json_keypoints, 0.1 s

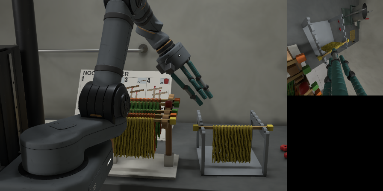R 392 491 250, 61 3 -79, 66 54 53, 31. Base. Camera 384 -712 581, -16 95 -26, 99 16 -2
{"arm": {"points": [319.0, 487.8, 344.9, 375.2, 477.3, 236.3, 409.1, 505.0, 263.3]}, "base": [0.0, 0.0, 0.000]}

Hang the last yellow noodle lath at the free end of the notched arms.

{"arm": {"points": [365.2, 478.1, 324.2, 419.5, 469.1, 214.5, 453.4, 497.3, 241.0]}}
